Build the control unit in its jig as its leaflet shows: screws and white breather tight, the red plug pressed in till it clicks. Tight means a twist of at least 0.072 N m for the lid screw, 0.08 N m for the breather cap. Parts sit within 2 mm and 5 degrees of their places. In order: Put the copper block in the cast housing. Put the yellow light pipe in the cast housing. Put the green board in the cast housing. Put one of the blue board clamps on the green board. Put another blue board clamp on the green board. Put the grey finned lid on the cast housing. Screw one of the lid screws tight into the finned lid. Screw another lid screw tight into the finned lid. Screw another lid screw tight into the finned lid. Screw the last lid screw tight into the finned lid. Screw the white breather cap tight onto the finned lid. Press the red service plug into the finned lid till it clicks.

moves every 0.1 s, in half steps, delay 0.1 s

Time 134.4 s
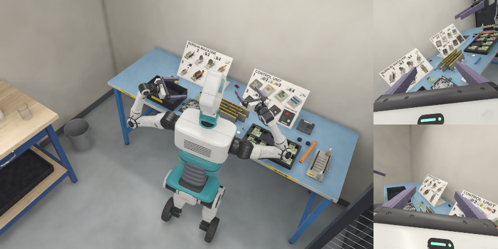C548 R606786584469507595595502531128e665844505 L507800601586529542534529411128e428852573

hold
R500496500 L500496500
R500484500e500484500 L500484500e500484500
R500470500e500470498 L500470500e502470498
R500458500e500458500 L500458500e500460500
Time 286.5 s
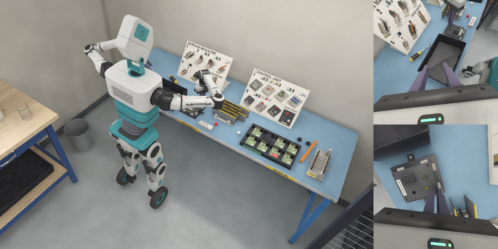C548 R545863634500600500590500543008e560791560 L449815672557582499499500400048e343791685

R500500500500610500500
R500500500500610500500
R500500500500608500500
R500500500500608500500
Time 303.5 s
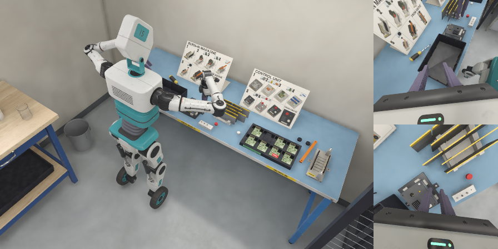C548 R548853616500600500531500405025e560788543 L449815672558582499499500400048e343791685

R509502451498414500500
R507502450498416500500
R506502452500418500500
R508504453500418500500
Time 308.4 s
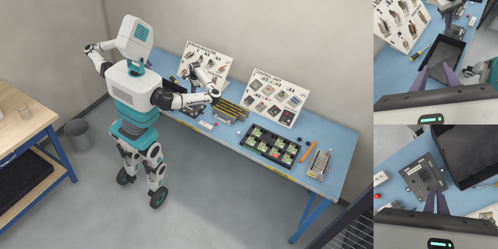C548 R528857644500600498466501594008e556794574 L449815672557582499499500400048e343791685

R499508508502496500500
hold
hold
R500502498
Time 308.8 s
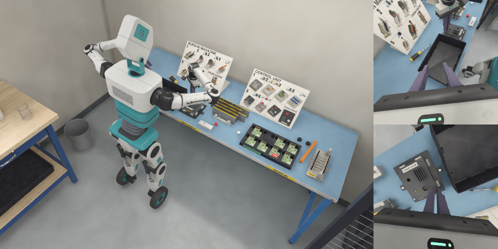C548 R527859646500600499462500593008e555795577 L449815672557582499499500400048e343791685

R501504496
R501506496502500500500
R500506498
R500506500
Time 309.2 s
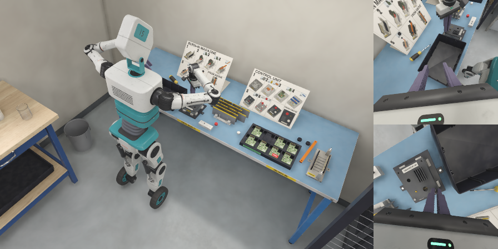C548 R528860646500600500462500593008e555796576 L449815672558582499499500400048e343791685

R500506500
R500506500
R500506500
hold
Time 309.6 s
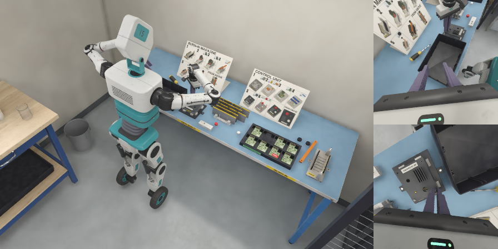C548 R528861646500600500462500593008e555796575 L449815672557582499499500400048e343791685

R500502500
hold
hold
R500500500500484500500
R500502498500466500500
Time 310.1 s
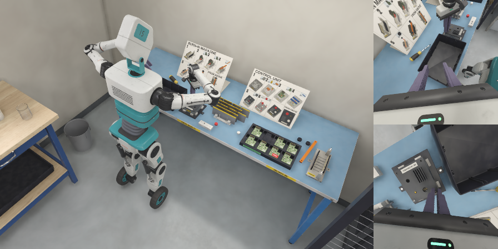C548 R528862646500600500461500592008e555797575 L449815672557582499499500400048e343791685

R503502496500462500500
R503502496500462500500
R502502498498462500500
R500502498498462500500
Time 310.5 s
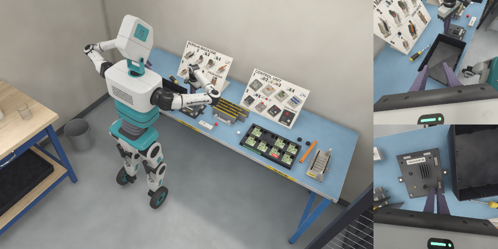C548 R528862646499600501436499577008e555796575 L449815672558582499499500400048e343791685

R500502500498460498500
R500502500500460498500
R498502502500462500500
R498502502500462500500
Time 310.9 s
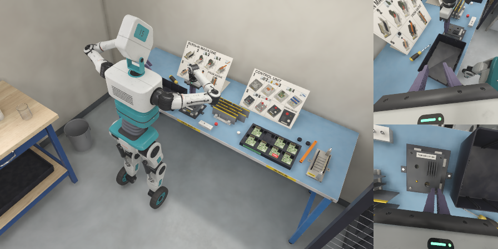C548 R528862646500600501416500554008e555796575 L449815672558582499499500400048e343791685

R497502504500462500500
R497502504500462500500
R497502504500462500500
R497502504500462500500
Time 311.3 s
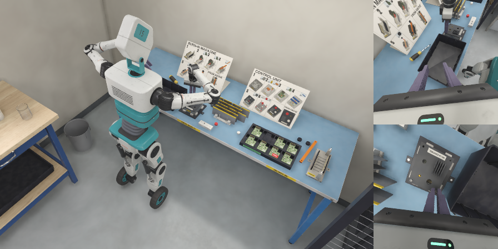C548 R527862646500600500404500527008e555795576 L449815672558582499499500400048e343791685

R498504502500460500500
R500504500500464502500
R500506498500478502500
R500508498
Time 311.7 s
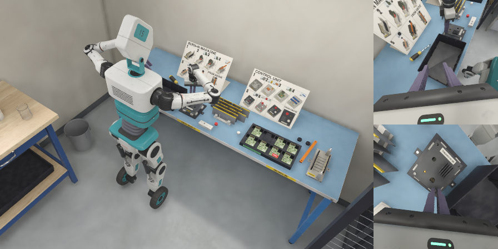C548 R527862646500600500400500499008e555795576 L449815672558582499499500400048e343791685

hold
R500508498
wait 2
R502504498
R504500501
hold
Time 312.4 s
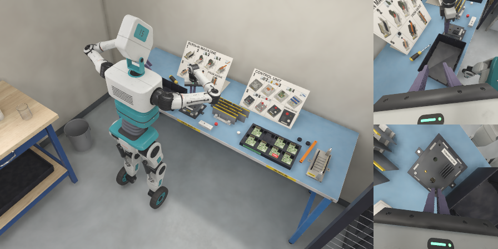C548 R528862646500600500400500498008e555795576 L449815672558582499499500400048e343791685

R502498502
hold
R502500502
R500502500
R498502500
R496502497
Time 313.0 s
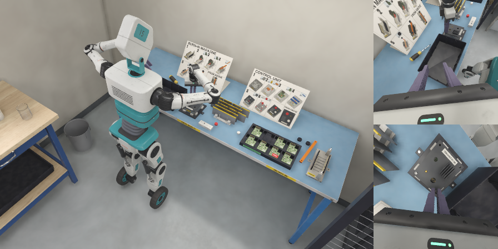C548 R528862646500600500400500499008e555795576 L449815672558582499499500400048e343791685

hold
R496500497
hold
R497500495
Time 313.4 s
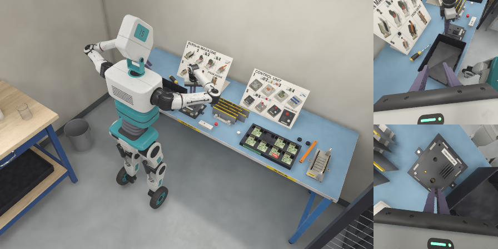C548 R527862646500600500400500499008e555795576 L449815672557582499499500400048e343791685

R497500495
R496502497
R498502498
R500504500
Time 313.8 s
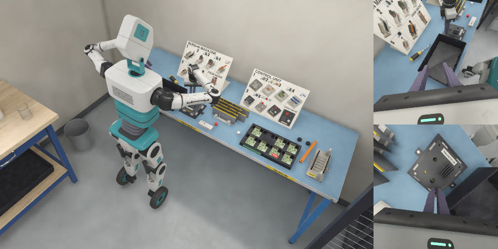C548 R527862646500600501400500499008e555795576 L449815672557582499499500400048e343791685

R502506500
hold
hold
hold
R500502500500508500500
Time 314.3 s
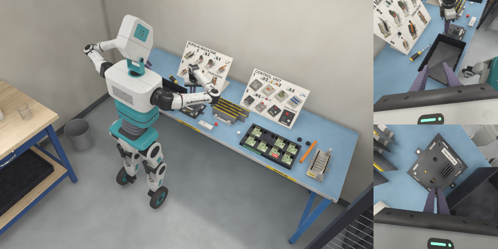C548 R527863646500600500400500499008e555795576 L449815672558582499499500400048e343791685

R500502500500546500500
R500502500500586500500
R500502500500606500500
R500502500500610500500
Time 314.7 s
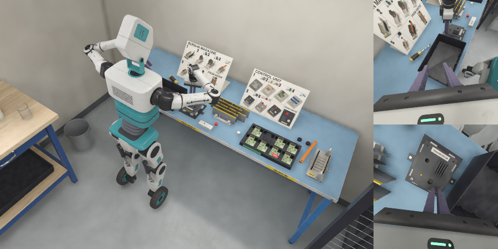C548 R527863646500600500405500532008e555796576 L449815672558582499499500400048e343791685

R500502500500610500500
R500502500500608500500
R500502500500608500500
R500502500500610500500
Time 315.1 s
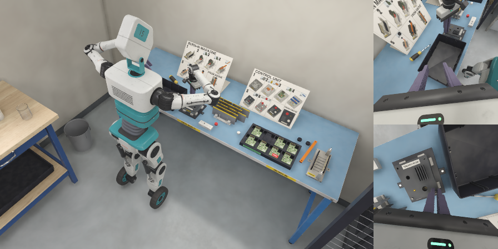C548 R528863646500600500461500592008e555798576 L449815672557582499499500400048e343791685

R500502500500610500500
R500502500500608500500e500502498
R500502500500608500500
R500502500500610500500
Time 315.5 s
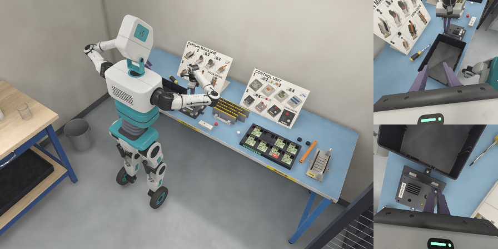C548 R528863646500600500542500591008e555799576 L449815672557582499499500400048e343791685

R500502500500610500500
R500502500500608500500
R500502500500608500500
R500502500500610500500
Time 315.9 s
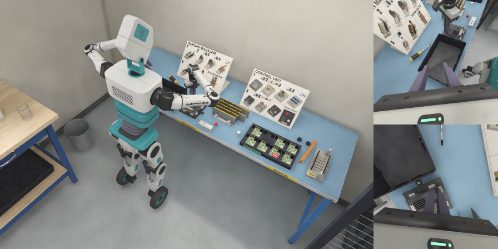C548 R527863646500600500598500520008e554802576 L449815672557582499499500400048e343791685

R500502500500610500500
R500502500500610500500
R500502500500608500500
R500502500500608500500
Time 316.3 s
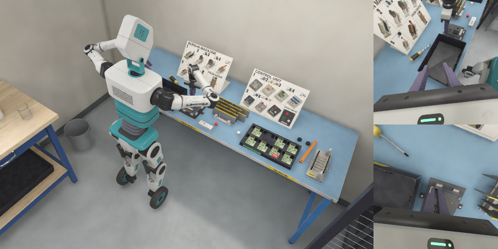C548 R527863646500600500586500449008e553804576 L449815672558582499499500400048e343791685

R500502500500610500500
R500502500500610500500
R500502500500608500500
R500502500500608500500
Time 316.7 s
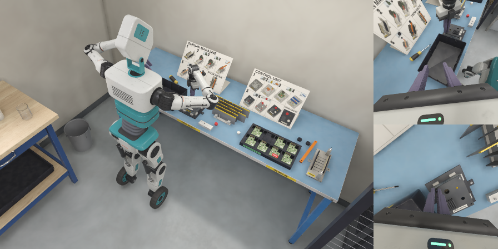C548 R527863646500600500520500402008e552807576 L449815672558582499499500400048e343791685

R500502500500610500500
R500502500500602500500
R500502500500562500500
R500502500500522500500
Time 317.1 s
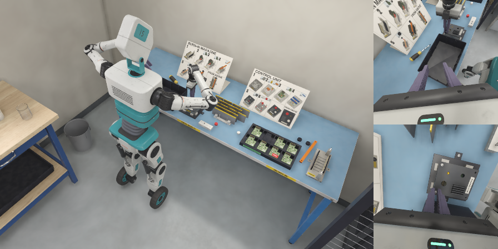C548 R527863646500600500438500421008e551810576 L449815672557582499499500400048e343791685

hold
hold
R500502500500498500514
R500502500500498500505
hold
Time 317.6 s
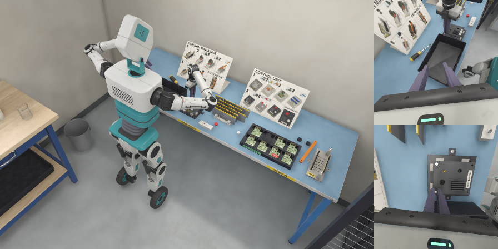C548 R527863646500600500435500424008e551810576 L449815672558582499499500400048e343791685

hold
R500502500500490500500
R500500500500452500500
R500500500500412500500
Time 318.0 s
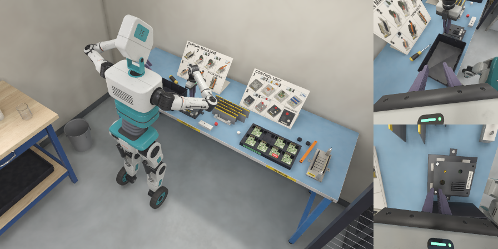C548 R527864646500600500441500419013e551810576 L449815672557582499499500400048e343791685

R502500500502394500500
R502500500502392500500
R500500500500392500500
R498500500500392500500
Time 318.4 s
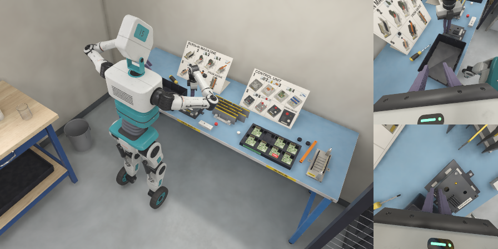C548 R528864646500600500516500401013e552807575 L449815672558582499499500400048e343791685

R500500500500390498500
R500500500500390500500
R500500500500392500500
R502500500500392500500
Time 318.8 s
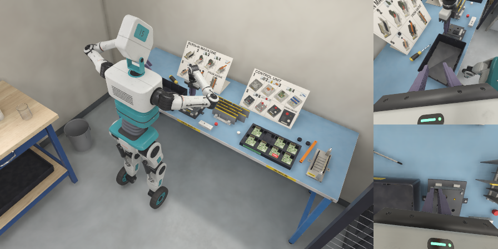C548 R527864646500600500584500446013e553805576 L449815672557582499499500400048e343791685

R500500500500390500500
R500500500500390500500
R500500500500392500500
R500500500500392500500
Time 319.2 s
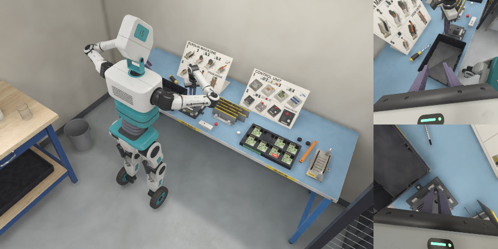C548 R527864646500600500593500536013e554801576 L449815672557582499499500400048e343791685

R500500500500390500500
R500500500500390500500
R500502500500392500500
R500502500500392500500
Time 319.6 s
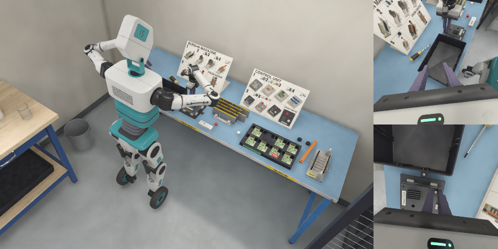C548 R527864646500600501536500593013e555799575 L449815672558582499499500400048e343791685

R502502500500390500500
R502502500500390500500
R502502500500392500500
R500502500500392498500
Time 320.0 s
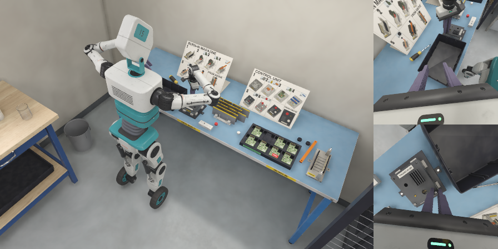C548 R527864646499600500464499593013e555798575 L449815672558582499499500400048e343791685

R502502500500390498500
R502502502500390500500
R502502502500392500500
R500502500500398498500
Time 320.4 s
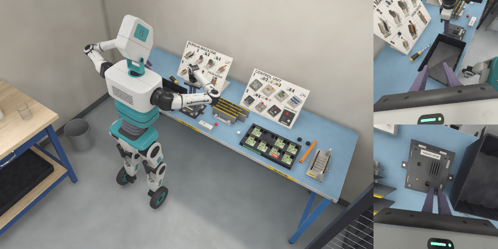C548 R527864646500600500407499536013e555796576 L449815672558582499499500400048e343791685

R500504500500436500500
R500506500
hold
hold
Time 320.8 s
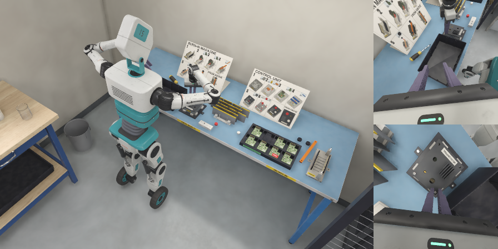C548 R527864646500600500400500498013e555795576 L449815672558582499499500400048e343791685

R502502498
R502500498500500500487
R502498498
R500498500
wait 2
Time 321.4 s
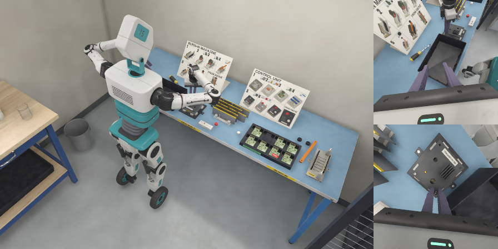C548 R528864646500600500400500498008e555795575 L449815672557582499499500400048e343791685

hold
R498500502500508500500
R498500500500546500500
R500500500500588500500
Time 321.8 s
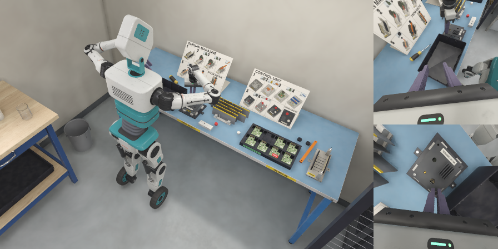C548 R528864646500600500400500506008e555795576 L449815672557582499499500400048e343791685

R500500500500606500500
R500500500500608500500e500500500
R500500500500608500500
R502500500500610500500
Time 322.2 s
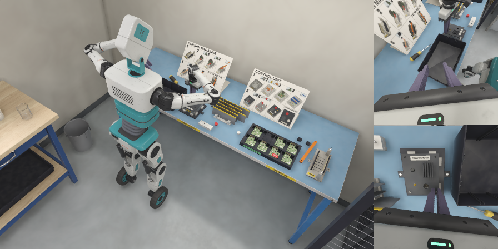C548 R527864646500600500434500575008e555796576 L449815672557582499499500400048e343791685

R502500500500610500500
R500500498500610500500
R500500498500608500500
R500500498500608500500
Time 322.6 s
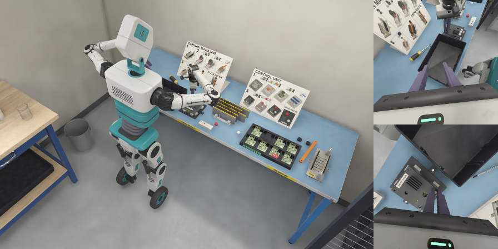C548 R527864646500600500512500599008e555798576 L449815672557582499499500400048e343791685

R500500498500610500500
R500500498500610500500
R500500498500608500500
R500500498500608500500
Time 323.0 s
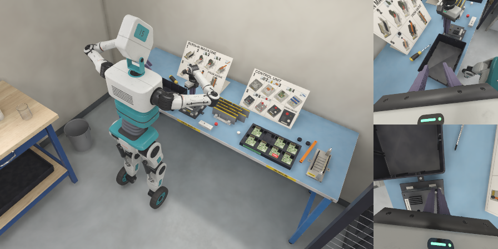C548 R527864646500600500582500558008e554800576 L449815672557582499499500400048e343791685

R500500498500610500500
R500500498500610500500
R498500498500608500500
R498500498500608500500
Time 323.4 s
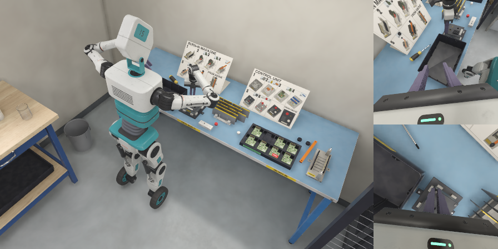C548 R528864646500600500595500468008e554803576 L449815672557582499499500400048e343791685

R498500498500608500500
R498500498500610500500
R496500497500610500500
R496500499500608500500
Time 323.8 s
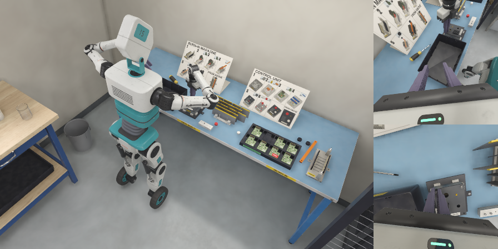C548 R528864646500600500549500413008e553805576 L449815672557582499499500400048e343791685

R496500499500608502500
R496500499502608502500
R498500500500608500500e498506500
R498500500500602500515
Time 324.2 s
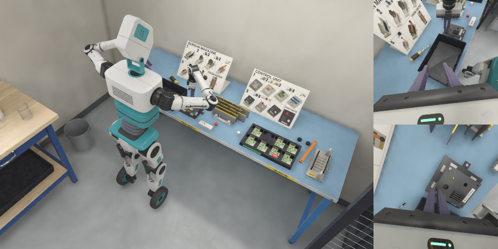C548 R528864646500600500459500409008e552809576 L449815672557582499499500400048e343791685

R498500500500564500505
hold
hold
R500502500500492500500
